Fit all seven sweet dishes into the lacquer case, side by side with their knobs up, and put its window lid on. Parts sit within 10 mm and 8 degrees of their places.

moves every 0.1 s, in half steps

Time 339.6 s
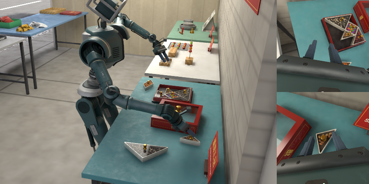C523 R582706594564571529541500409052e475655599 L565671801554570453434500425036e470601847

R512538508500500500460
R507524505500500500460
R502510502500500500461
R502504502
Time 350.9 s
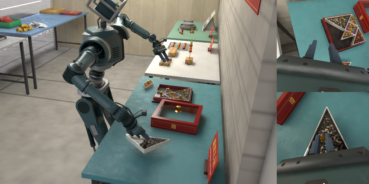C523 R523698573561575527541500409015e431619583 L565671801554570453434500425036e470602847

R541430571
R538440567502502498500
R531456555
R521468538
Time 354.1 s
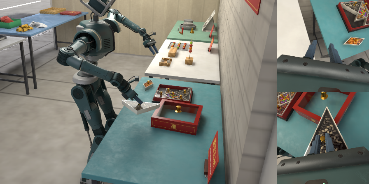C523 R513684641562574527540500408015e410616635 L546671853553570453434500425036e452602899

hold
hold
R511498520
R522498542
R538500569
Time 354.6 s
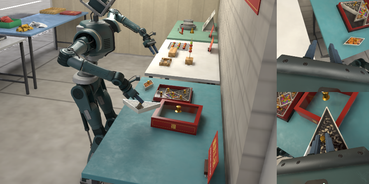C523 R515684645562574527540500408015e411617635 L546671853553570453434500425036e451602899

R548500585500502500500
R552500595
R555498596
R556500600502502500500
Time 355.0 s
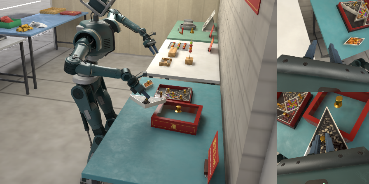C523 R524685661562574526539500408015e420630635 L546671853553570453434500425036e451602899

R555500598
R555500598
R556498600
R553498599500502498500
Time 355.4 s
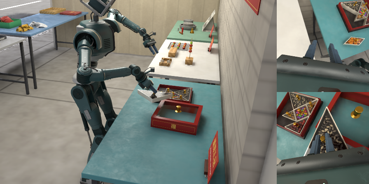C523 R538685685562574526538500408015e436645640 L546671853553571453434500425036e451602899

R553500597
R553500597e587544548
R555500598502502500500e588536554
R553500599
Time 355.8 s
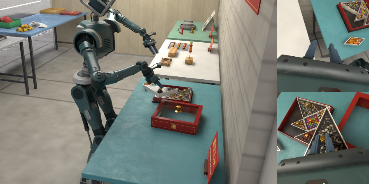C523 R549685706563574525537500407015e454655650 L546671853553571453434500425036e451602899

R553500599
R553498599500500500500
R553498599
R553498599
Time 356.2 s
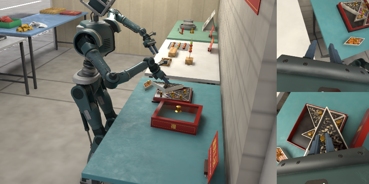C523 R561685727563574525536500407015e471660665 L546671853553571453434500425036e451602899

R553500597500502498500
R553500599
R553502597
R550508593502502500500
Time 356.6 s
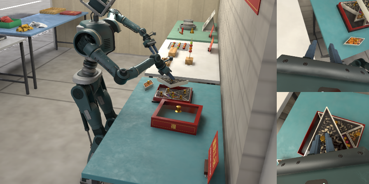C523 R573686748564573524535499406015e484659684 L546671853553571453434500425036e451602899

R546516586
R532524560
R518528533
R506520509
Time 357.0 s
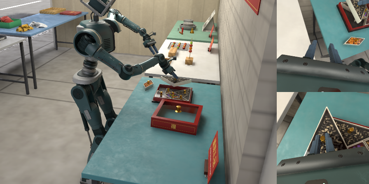C523 R580690762564573523535500406015e490658698 L546672853553570453434500425036e451602899

R500508502
hold
hold
R500510498498500500500
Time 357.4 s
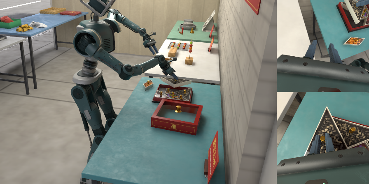C523 R580692762564573524535500406015e490659699 L546671853553570453434500425036e451602899

R500522500
R500530500
R500532500
R500528500
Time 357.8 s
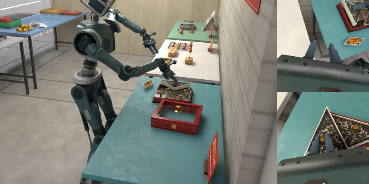C523 R580698762564574523535499406015e489660700 L546671853553570453434500425036e451602899

R498526498
R498526498
R500528498
R500524500
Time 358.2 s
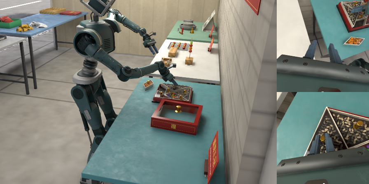C523 R580704762564574523535499406015e488662701 L546671853553570453434500425036e451602899

R498516500
R498510500
R500508500500500500521
hold
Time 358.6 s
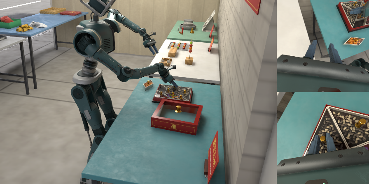C523 R580707762564574523535499406024e487663702 L546671853553570453434500425036e451602899

R500502500
hold
hold
hold
R500484500
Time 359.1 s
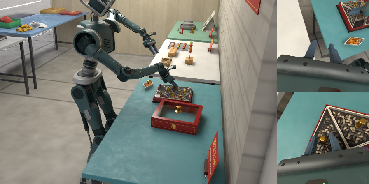C523 R580707762564574523535499406036e487663702 L546671853553570453434500425036e451602899

R496466501
R481448508500496500500
R459442518500492500500
R433456530500484500500
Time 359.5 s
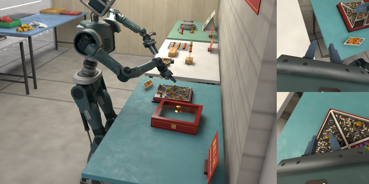C523 R576697764563573525537499407036e487662698 L546671853553570453434500425036e451602899

R410482539502476498516
R399504543502470498500
R395512544502468498500
R396516546502468500500
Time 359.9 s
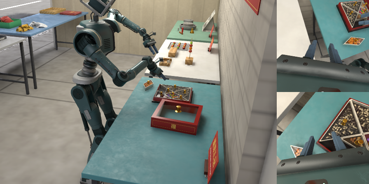C523 R553696773557572539557499418052e481667691 L546671853553570453434500425036e451602899

R398516546502470500500
R402516545502470500500
R407516542502472500500
R425512531500478500500
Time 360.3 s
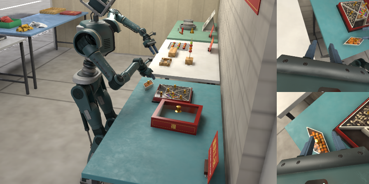C523 R532699782548571551573500431052e475672687 L546671853553570453434500425036e451602899

R450508522500486500500
R476504510500492500500
R493502504
hold
hold
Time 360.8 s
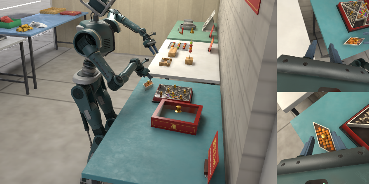C523 R527700784546571554576500435052e473673686 L546671853553570453434500425036e451602899

R503516505
R509532510
R509540514
R511538514500500500460
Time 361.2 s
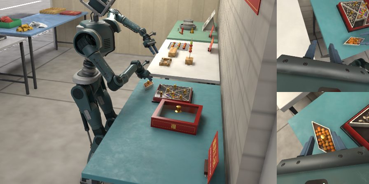C523 R529705786546571554576500435052e473674689 L546671853553570453434500425036e451602899

R509530512500500500460e501504512
R506520507502502500460e502502508
R503510503
R500504502500500500500
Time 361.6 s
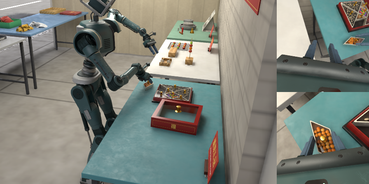C523 R530710788546571554576500435045e473675690 L546671853553570453434500425036e451602899

R500500500500500500460
R500500500500500500464
hold
hold
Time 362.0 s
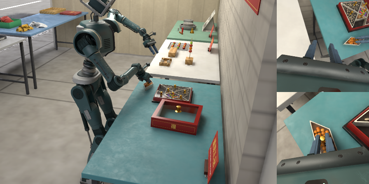C523 R530710788546571554576500435015e473675691 L546671853553570453434500425036e451602899

hold
R500488500
R502474498
R511452483500496500500
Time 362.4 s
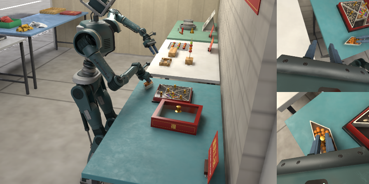C523 R530707788546571554576500435015e473674690 L546671853553570453434500425036e451602899

R523438468500490500500
R543436445500482500500
R554444430500474500500
R560454421500472500500
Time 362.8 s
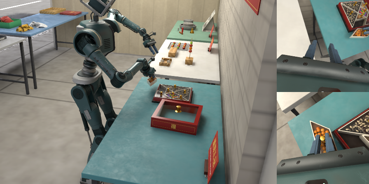C523 R538696777539571559583500445015e479664680 L546671853553570453434500425036e451602899

R563458418500472500500
R561468418500472500500
R558476421502474500500
R541498444502482500500
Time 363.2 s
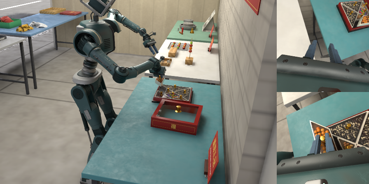C523 R550689762528571564592500460015e482653673 L546671853553570453434500425036e451602899

R523516468500492498500
R509518488
hold
hold
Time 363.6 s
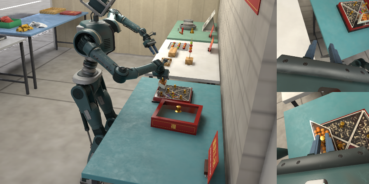C523 R554691756525571566594500466015e482653673 L546671853553570453434500425036e451602899

hold
R498510500500498502500
R498522500
R498534500
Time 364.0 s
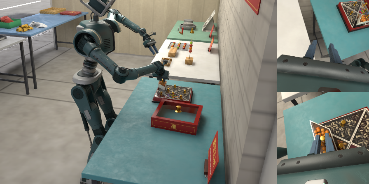C523 R554694756523571566594501466015e482654674 L546671853553570453434500425036e451602899

R500538500
R500536498
R500528500
R500526500
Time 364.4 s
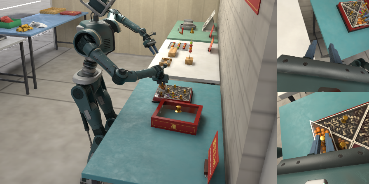C523 R554702756523571566594500466015e481657675 L546671853553570453434500425036e451602899

R498530500
R500526498
R500518500
R500510500
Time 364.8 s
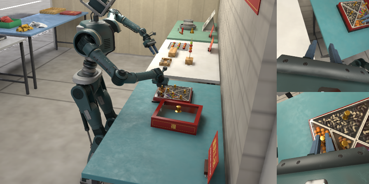C523 R554706756523571566594500466015e480659676 L546671853553570453434500425036e451602899

R500508500500500500521
hold
hold
hold
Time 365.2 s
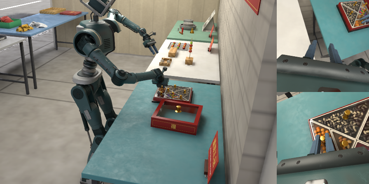C523 R554707756524571566594500466015e480660677 L546671853553570453434500425036e451602899

hold
hold
hold
hold
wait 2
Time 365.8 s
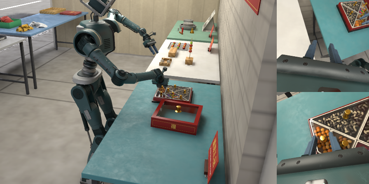C523 R554707756523571566594500466036e480660677 L546671853553570453434500425036e451602899

R500484500
R500466498
R502440489
R503426477500504500500
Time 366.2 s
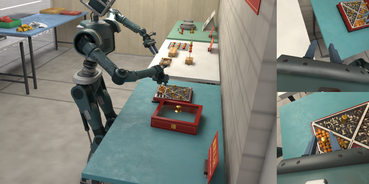C523 R554700755523571566594500466036e481657674 L546671853553570453434500425036e451602899

R508432445500514500500
R512450415500522500530
R515472394500528500500
R516488392502530500500
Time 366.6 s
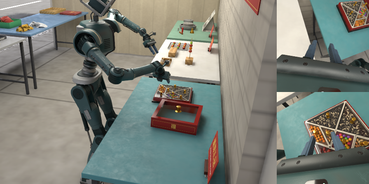C523 R557689736535571561587500450052e476652664 L546671853553570453434500425036e451602899

R516498390502532500500
R516500390500532500500
R516500388500532500500
R516500388500532500500
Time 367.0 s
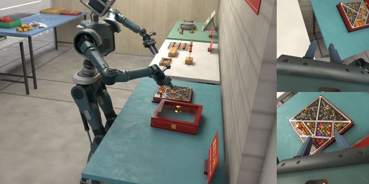C523 R560689715547571553575500434066e467650654 L546671853553570453434500425036e451602899

R515500386500534500500
R516500390500532500500
R516500388500532500500
R516500388500532500500
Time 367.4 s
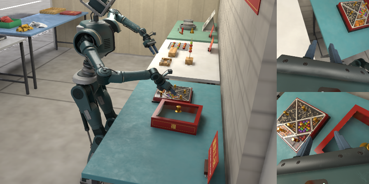C523 R564689688559571539555501416066e460647649 L546671853553570453434500425036e451602899

R516502388500532500500
R515502386500534500500
R514502392500532498500
R513502396500530498500
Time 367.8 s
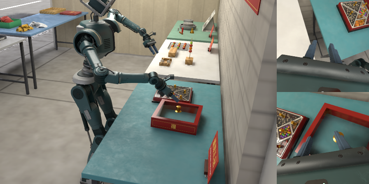C523 R567689665567570524533500406066e456646646 L546671853553570453434500425036e451602899

R510502418498522500500
R508500445498514500500
R504500474
R502500491500502500500
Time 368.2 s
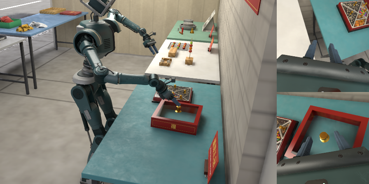C523 R569689655569571518525500403066e456645646 L546671853553570453434500425036e451602899

R500500500
hold
R500504502
R507518503
R515534505
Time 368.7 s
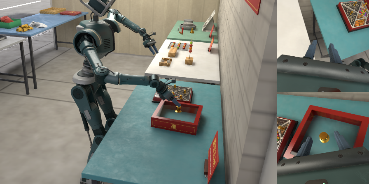C523 R569691655569571517525500403066e457645646 L546671853553570453434500425036e451602899

R520544506
R520542506500500500460
R513532505500500500460
R509522502500500500460
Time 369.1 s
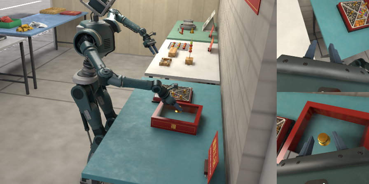C523 R573699656568571518525500403055e462649651 L546671853553570453434500425036e451602899

R504512501500500500460
R502504500500500500460
R500500500500500500462
hold
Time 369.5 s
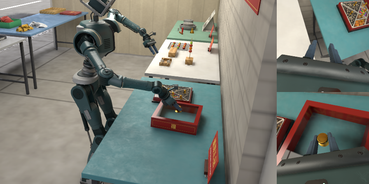C523 R574701656568571518525500403028e462650651 L546671853553570453434500425036e451602899

hold
hold
R500490500
R500476500
R500448502
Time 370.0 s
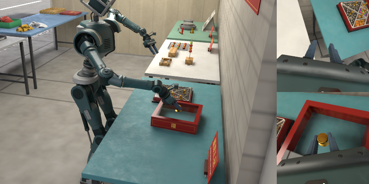C523 R574699656568571518525500403028e462649651 L546671853553571453434500425036e451602899

R501424506
R499410525
R501416549500498498500
R501436576500496498500
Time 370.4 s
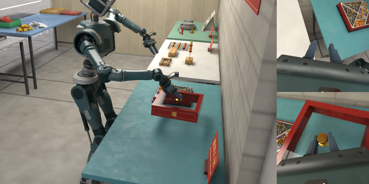C523 R574682663568571517525500403028e461643648 L546671853553570453434500425036e451602899

R503460596
R503480604502496500500
R504488606
R504492608500496500500
